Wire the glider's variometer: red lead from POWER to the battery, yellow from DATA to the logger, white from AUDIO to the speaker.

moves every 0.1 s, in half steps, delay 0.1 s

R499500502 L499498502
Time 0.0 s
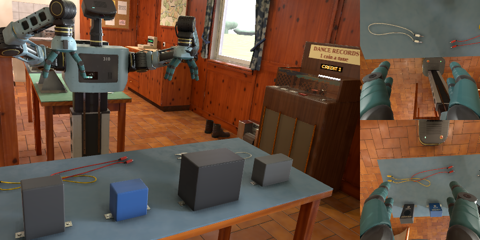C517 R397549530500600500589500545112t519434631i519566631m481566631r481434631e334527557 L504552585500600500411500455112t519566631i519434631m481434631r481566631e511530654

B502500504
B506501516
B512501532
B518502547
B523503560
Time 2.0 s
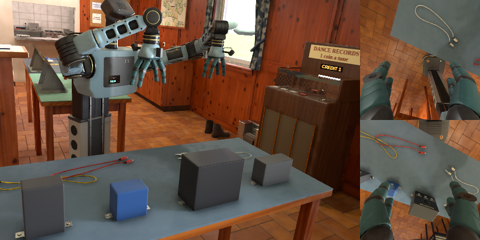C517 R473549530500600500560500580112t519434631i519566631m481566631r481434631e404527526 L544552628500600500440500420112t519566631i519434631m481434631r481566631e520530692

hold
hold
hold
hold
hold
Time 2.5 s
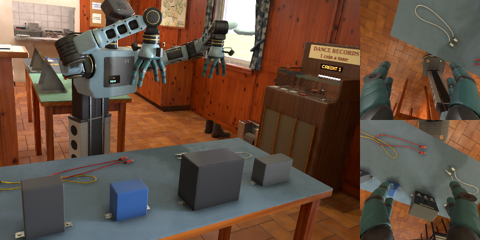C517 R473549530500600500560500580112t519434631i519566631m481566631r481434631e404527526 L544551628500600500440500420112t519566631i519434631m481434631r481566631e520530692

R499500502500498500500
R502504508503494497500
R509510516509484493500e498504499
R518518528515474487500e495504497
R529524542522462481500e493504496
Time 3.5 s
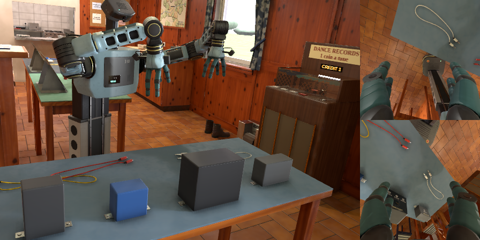C517 R483556544516595526521471593112t519434631i519566631m481566631r481434631e402529525 L544552628500600500440500420112t519566631i519434631m481434631r481566631e520530692

R560506608554442422500e471518487
R564494598556454411500e471518487
R569482580553470403500e467524487
R575476549548494399500e463522488
R578476511537518398500e463524488
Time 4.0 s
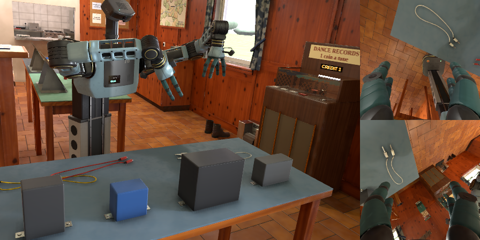C517 R498555566547557568462444573112t519434631i519566631m481566631r481434631e396532522 L544551628500600500440500420112t519566631i519434631m481434631r481566631e520530692

R575478470522540402500e459524489
R566476439500554406500e462522490
R552470427476558415500e462518492
R535462427451558425500e469514494
R520460432432556438500e472512496
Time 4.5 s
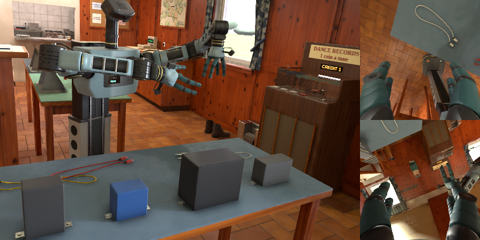C517 R511549559583516553454467582112t519434631i519566631m481566631r481434631e390535521 L544551628500600500440500420112t519566631i519434631m481434631r481566631e520530692

R507466438420556454500e474510497
R495480439413552471500e479512498
R483498442409550489500e477508498
R472518446407544508500e481508499
R461538451405536525500e481508499
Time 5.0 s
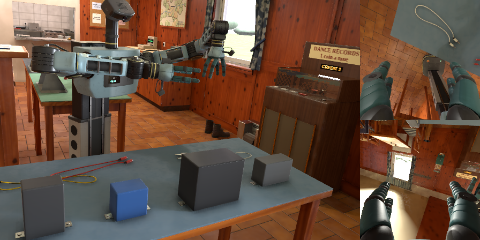C517 R513544545599509514484526595112t519434631i519566631m481566631r481434631e384536520 L544551628500600500440500420112t519566631i519434631m481434631r481566631e520530692

R448558457409530545500e485506500
R433586455422526568500e487502499
R414610456443524589500e494498500
R394624464468522605500e504494501
R376626482491520613500e513492501
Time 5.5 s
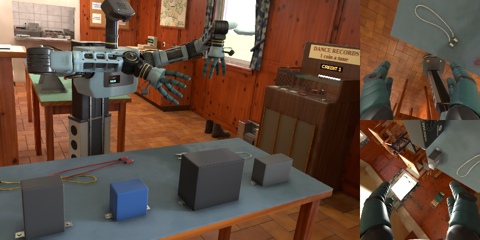C517 R499562534585548479479567571112t519434631i519566631m481566631r481434631e380538520 L544551628500600500440500420112t519566631i519434631m481434631r481566631e520530692

R364612504504514613500e519488501
R357590523511506609500e523488502
R357566537513496604500e523486502
R361542544517490595500e523490502
R373522545516484585500
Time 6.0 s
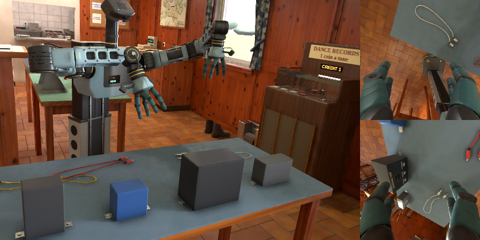C517 R474580536538590479446540574112t519434631i519566631m481566631r481434631e381536520 L544552628500600500440500420112t519566631i519434631m481434631r481566631e520530692

R389508540517482572500
R406498533515482560500
R427494527511486547500
R447492519510490535500
R468494513506494521500
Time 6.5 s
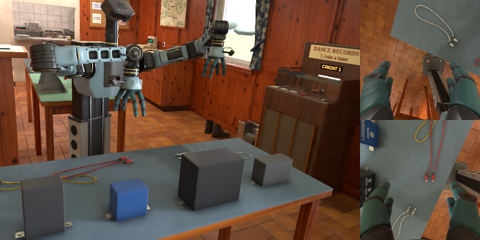C517 R453582543497599490427505568112t519434631i519566631m481566631r481434631e384535521 L544551628500600500440500420112t519566631i519434631m481434631r481566631e520530692

hold
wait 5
R496498501
hold
hold
hold
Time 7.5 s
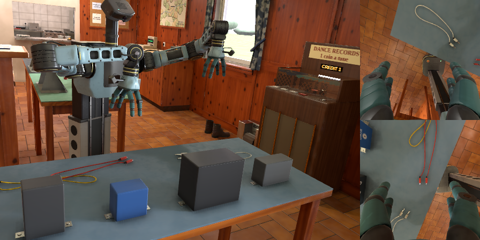C517 R451581544492599491426500568112t519434631i519566631m481566631r481434631e384535521 L544551628500600500440500420112t519566631i519434631m481434631r481566631e520530692

R498518501t500505500i500495500m500495500r500505500
R498540501t500512500i500488500m500488500r500512500
R498570501t500512500i500488500m500488500r500512500
R498592501t500511500i500489500m500489500r500511500
R499612502t500511500i500489500m500489500r500511500
R497626503t500511500i500489500m500489500r500511500
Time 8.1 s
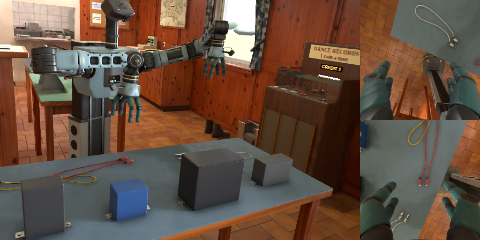C517 R451592544492599491426500568087t519449631i519552631m481552631r481448631e385540520 L544551628500600500440500420112t519566631i519434631m481434631r481566631e520530692

R497634503t500511500i500489500m500489500r500511500e509542495
R497634503t500511500i500489500m500489500r500511500
R496624501t500511500i500489500m500489500r500511500
R496606501t500512500i500489500m500489500r500511500
R496582501t500512500i500488500m500488500r500512500
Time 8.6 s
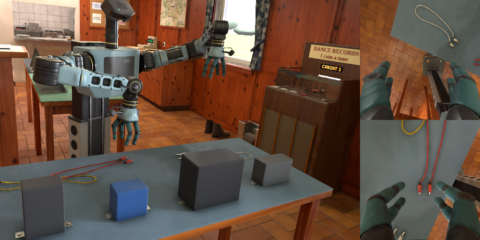C517 R451617544491599492426499568053t519467631i519536632m481536632r481464632e387548519 L544551628500600500440500420112t519566631i519434631m481434631r481566631e520530692

R497560503t500512500i500488500m500488500r500512500
R499536502t500506499i500488499m500488499r500512499
Rt500504499i500493499m500493499r500506499
R498506501t500503499r500504499
Rt500508498i500490497m500490497r500510497
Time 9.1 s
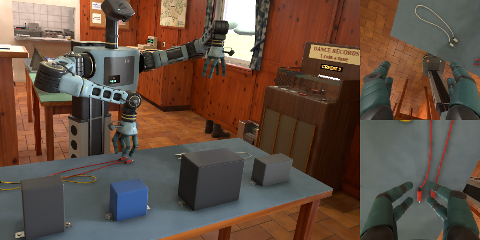C517 R451627544492599491426500568025t519480631i519521631m481521631r481479631e388551519 L544551628500600500440500420112t519566631i519434631m481434631r481566631e520530692

Rt500502500i500496499m500496499r500504499
Rt500506498i500488496m500488496r500512496
R499504502t500496501i500503501m500503501r500497501
R499514504i500505502m500505502
R501526504r500494503
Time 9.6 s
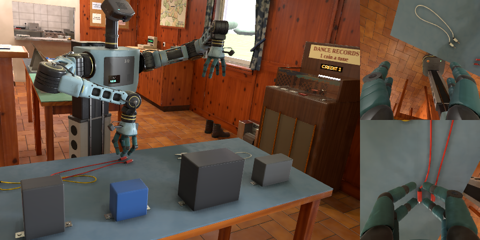C517 R451628544492599491426500568014t519484630i519514629m481514629r481486629e388551519 L544551628500600500440500420112t519566631i519434631m481434631r481566631e520530692

R501536504
R501540502498500501500
R499536502
R499530502
R499522502
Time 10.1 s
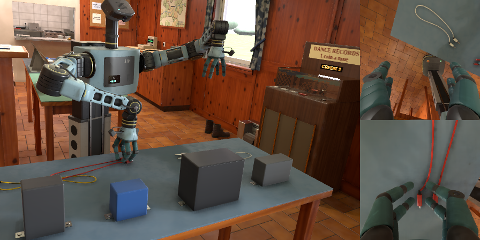C517 R451635544491599491426500568022t519481631i519519631m481519631r481481631e390554519 L544551628500600500440500420112t519566631i519434631m481434631r481566631e520530692

R498514501
hold
hold
hold
Rr500499500
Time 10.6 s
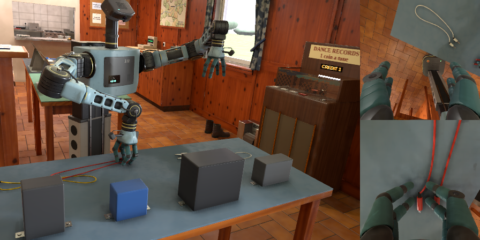C517 R451637544492599491426500568022t519481631i519519631m481519631r481481631e391555519 L544551628500600500440500420112t519566631i519434631m481434631r481566631e520530692

Rt500504501i500495500m500495500r500506500
hold
Rt500505500i500495500m500495500
Rt500506500i500495500m500495500r500506500
Rt500506500i500495500m500495500r500506500
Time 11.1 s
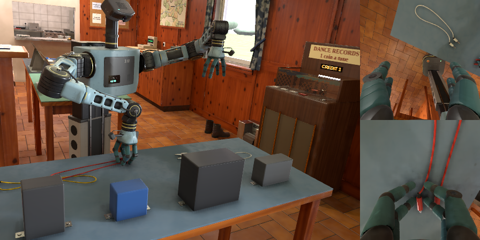C517 R451637544492599491426500568014t519485631i519515631m481515631r481485631e391555519 L544552628500600500440500420112t519566631i519434631m481434631r481566631e520530692

Rt500506500i500495500m500495500r500506500
Rt500506500i500495500m500499500r500501499
Rt500506500i500495500
Rt500506500i500494500
Rt500506499i500494499m500500499
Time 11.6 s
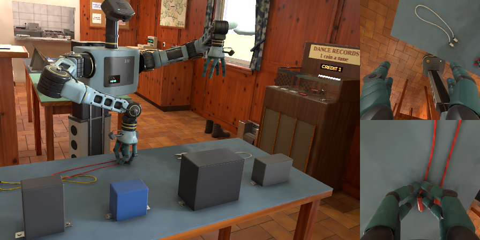C517 R451637544492599491426500568000t519494632i519509632m481512632r481486632e390555519 L544551628500600500440500420112t519566631i519434631m481434631r481566631e520530692

Rt500505499i500493499
Rt500503498i500495498m500498499
Rt500506497i500490496m500493498r500507498
Rt500509496i500486493m500488496r500512496
Rt500511494i500483491m500486494r500514494
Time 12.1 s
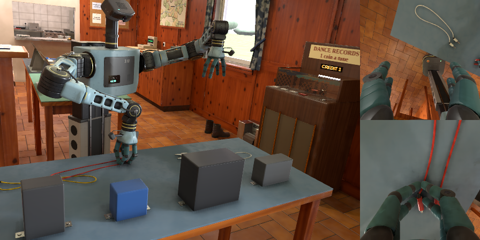C517 R451637544492599491426500568000t519496632i519508633m481511631r481487631e391555519 L544551628500600500440500420112t519566631i519434631m481434631r481566631e520530692

Rt500511495
Ri500484492
Rt500510495m500488495
R498494501t500509495i500485493m500489495r500511495e502494499
R498488501t500508496i500486494m500490496r500510496e502490499
R498476501t500507497i500488495m500492497r500509497e498486499
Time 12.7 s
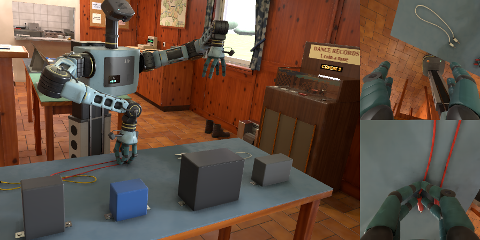C517 R451637544492599491426500568000t519497631i519508632m481510631r481488631e391555519 L544552628500600500440500420112t519566631i519434631m481434631r481566631e520530692

R498466501r500508497e493484498
R499460502i500488495m500492497e496486499
R499460502e493484498
hold
R498484501
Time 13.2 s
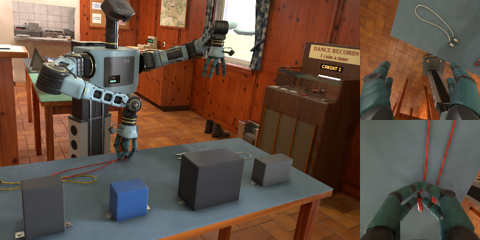C517 R451630544492599491426500568000t519497632i519508632m481510631r481487631e389551519 L544551628500600500440500420112t519566631i519434631m481434631r481566631e520530692

hold
hold
hold
hold
hold
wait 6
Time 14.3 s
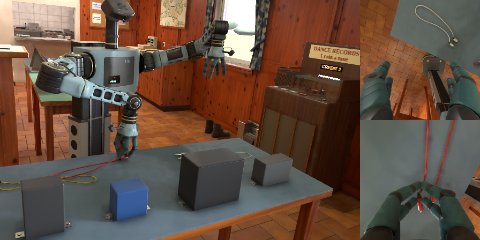C517 R451629544492599491426500568000t519497632i519508632m481510631r481487631e389551519 L544551628500600500440500420112t519566631i519434631m481434631r481566631e520530692

hold
R502496499500510500500
R504494499500524500500
R509490493500540500500
R512486490501554498500
R515484487501566498500
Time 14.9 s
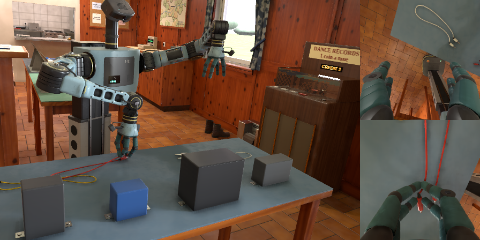C517 R452628544490599492436500577000t519497632i519508632m481510631r481487631e390551519 L544551628500600500440500420112t519566631i519434631m481434631r481566631e520530692

R517480487501576498500
R518480484499580498500
R518478484499582498500e513492501
R519478486499582498500
R518474491499582498500
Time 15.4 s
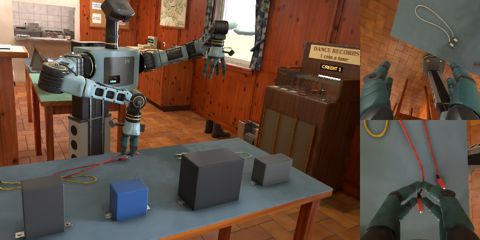C517 R455625541489599497476500597000t519497632i519508632m481510631r481487631e391551519 L544551628500600500440500420112t519566631i519434631m481434631r481566631e520530692

R516474497499582498500
R512472505499582498500
R503474512499582498500
R497476520499582498500t500504498i500492496m500495498r500505498
R492482523499578498500i500493496e490490501
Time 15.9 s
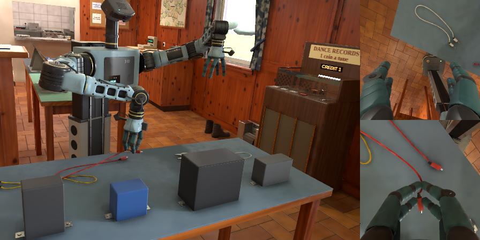C517 R458620541490599503532500595000t519497632i519508632m481510631r481487631e391550519 L544552628500600500440500420112t519566631i519434631m481434631r481566631e520530692

R490486524500574500500
R489488526500562500500t500504498i500493497
R488488524500548500500i500493497
R489490520t500503498
R493494510500514500500
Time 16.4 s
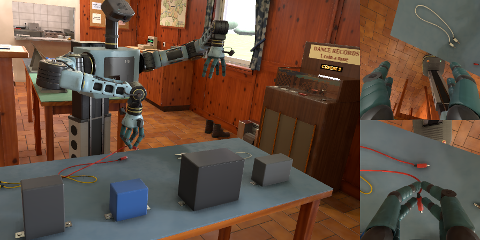C517 R457617545493600507572500570000t519496631i519508632m481510631r481487631e389549519 L544551628500600500440500420112t519566631i519434631m481434631r481566631e520530692

R495498506i500494497
hold
Rt500503498
hold
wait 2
Rt500503499i500495498
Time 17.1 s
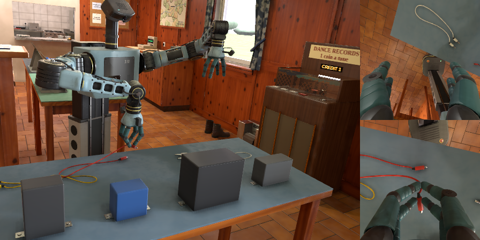C517 R456617547493600507576500565000t519496631i519508631m481510631r481487631e388549519 L544551628500600500440500420112t519566631i519434631m481434631r481566631e520530692

B502500500
B509500500
Rt500502498 B520500500
B532500500
B541500499
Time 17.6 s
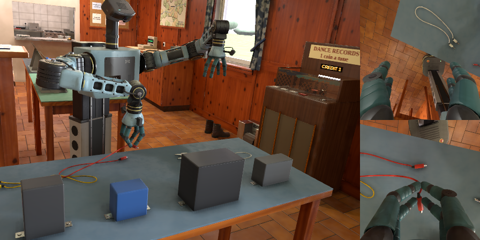C517 R458616545494600507576500565000t519495631i519508631m481510631r481487631e391549517 L546551626500600500440500420112t519566631i519434631m481434631r481566631e523530690

Ri500496497 B548501499
Ri500496498 B551501499
B551500500
B548500500
B543500500
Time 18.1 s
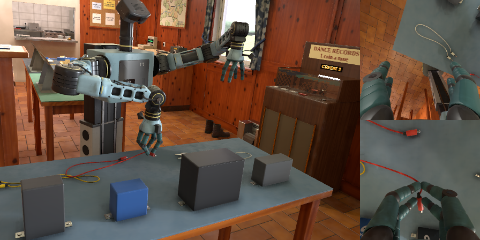C517 R478617530493599507576500565000t519495630i519508631m481510631r481487631e410549503 L567552611500600500440500420112t519566631i519434631m481434631r481566631e542530675

B536500499
Ri500496498 B526500499
B514500500
hold
hold
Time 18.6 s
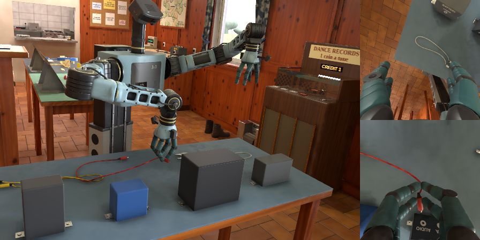C517 R491617520493599507576500565000t519495630i519508631m481510631r481487631e422548493 L580552601500600500440500420112t519566631i519434631m481434631r481566631e555530666

hold
hold
hold
Rt500502499i500497498
hold
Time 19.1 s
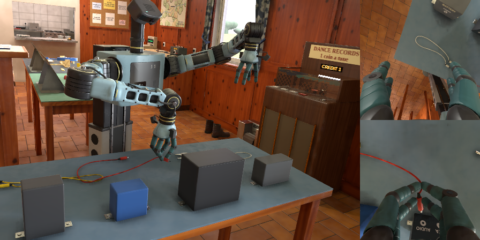C517 R491617521493600507576500565000t519495630i519508630m481510631r481487631e423549493 L579551601500600500440500420112t519566631i519434631m481434631r481566631e555530666

hold
hold
hold
hold
Rt500501500
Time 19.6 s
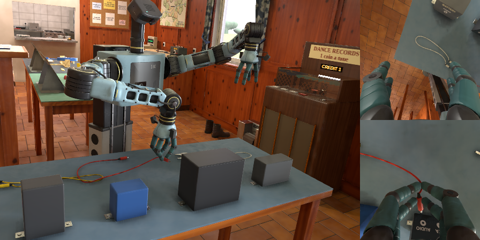C517 R491616521493600507576500565000t519495630i519508630m481510631r481487631e422549493 L579551601500600500440500420112t519566631i519434631m481434631r481566631e555530666

hold
hold
R502484493503500497500
R508468483505500494500t500502499i500496499
R516446468509502489500
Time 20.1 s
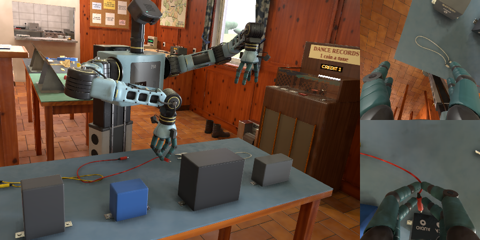C517 R491616520494600508576499565000t519495630i519508630m481510631r481487631e422548493 L579551601500600500440500420112t519566631i519434631m481434631r481566631e555530666

R519430459512502484500 L498500501
R525416449515502481500
R529408442517502479500
R536410429517502479500
R541422419519502478500
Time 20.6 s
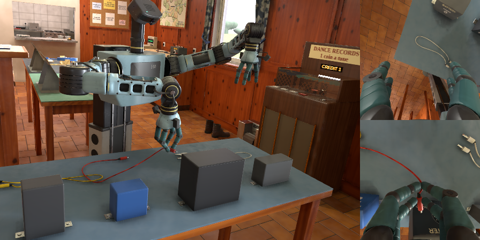C517 R496601511505598517576485564000t519495630i519508630m481510631r481487631e417546493 L579552601500600500440500420112t519566631i519434631m481434631r481566631e555530666

R548444407519504478500e515494500
R550466400519504478500e529498500
R548488405515504479500
R541504417511502482500
R532514437
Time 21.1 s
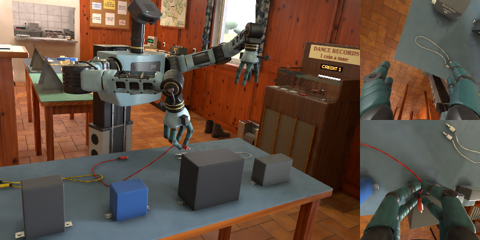C517 R507592492520593530573465559000t519495630i519508630m481510631r481487631e421546493 L579552601500600500440500420112t519566631i519434631m481434631r481566631e555530666

R521518457
R512514476
hold
hold
hold
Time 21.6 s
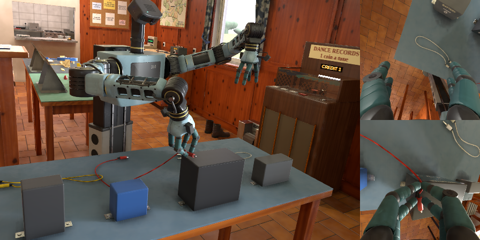C517 R510595486522592531572463558000t519495630i519508630m481510631r481487631e425547493 L579552601500600500440500420112t519566631i519434631m481434631r481566631e555530666

hold
R501506502
R502512501
R502514501
R502512501
hold
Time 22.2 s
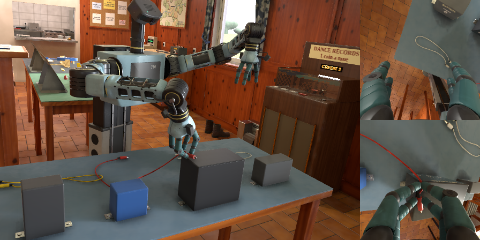C517 R511596486522592531572463558000t519495630i519508630m481510631r481487631e425548493 L579552601500600500440500420112t519566631i519434631m481434631r481566631e555530666

hold
hold
hold
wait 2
Rt500498500i500499499m500498499r500504499
Rt500492501i500505501m500502500r500500499
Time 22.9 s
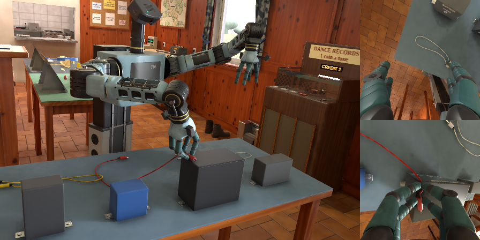C517 R511597486522592531572463558000t519495630i519508630m481511631r481487631e426548493 L579552601500600500440500420112t519566631i519434631m481434631r481566631e555530666

R499498502t500489501i500509501m500504500r500498500
Rt500491501
Rm500503500
Rt500499500i500502500m500501500
hold
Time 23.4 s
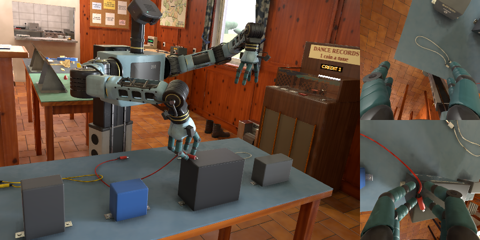C517 R511597486522592531573463558017t519483631i519516631m481515631r481486631e426548493 L579552601500600500440500420112t519566631i519434631m481434631r481566631e555530666

R496498501499502498500i500499500
R491500507499504498500
R487502514497506497500t500501500
R485504521495508497500i500499500
R483504521495508497500
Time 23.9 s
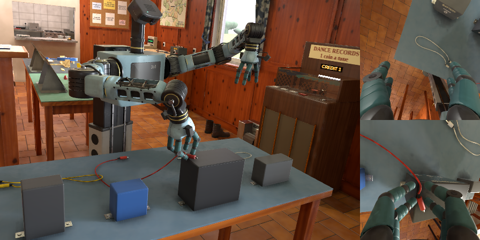C517 R510597486524592530573463557016t519484631i519516631m481515631r481485631e424548493 L579552601500600500440500420112t519566631i519434631m481434631r481566631e555530666

R486502517497506497500
R493500510499504498500
hold
hold
hold
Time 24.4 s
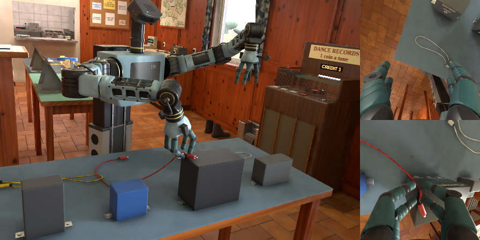C517 R508598489526593527575463555014t519485631i519515631m481515631r481485631e419548493 L579552601500600500440500420112t519566631i519434631m481434631r481566631e555530666

hold
hold
hold
R496500501
R494500502
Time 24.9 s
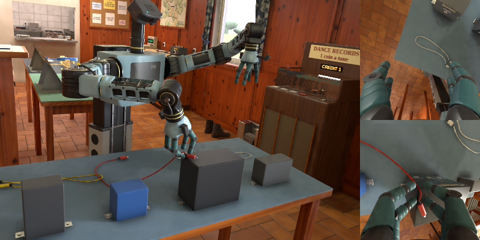C517 R508598489526593527575463555014t519485631i519515631m481515631r481485631e419548493 L579552601500600500440500420112t519566631i519434631m481434631r481566631e555530666

hold
R496500501
hold
hold
Rt500497500i500502500m500485494r500515494
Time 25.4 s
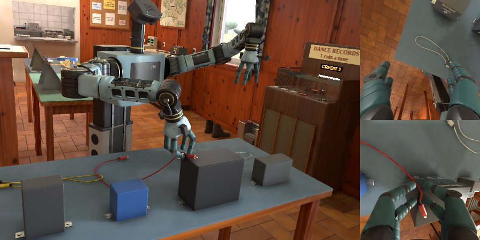C517 R508598489526593527575463555014t519485631i519515631m481515631r481485631e419548493 L579552601500600500440500420112t519566631i519434631m481434631r481566631e555530666

hold
Ri500501500m500486494r500514494
Rm500486493r500514493
hold
hold
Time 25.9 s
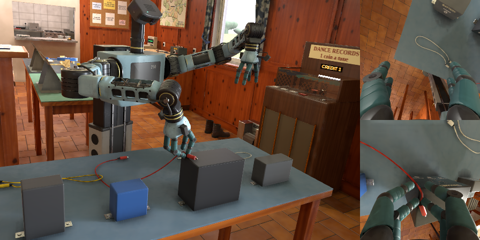C517 R508598489526593527575463555019t519482631i519517631m481509629r481491629e419548493 L579552601500600500440500420112t519566631i519434631m481434631r481566631e555530666

hold
hold
hold
Rm500504498r500496498
Rm500506499r500494499
Rm500506499r500494499
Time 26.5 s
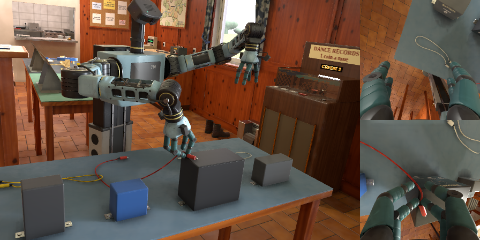C517 R508598489526593527575463555019t519482631i519517631m481511628r481489628e419548493 L579552601500600500440500420112t519566631i519434631m481434631r481566631e555530666

Rm500507500r500492500
Rm500503502r500497502
Rm500500503r500500503
Rm500498502r500502502
Rm500499502
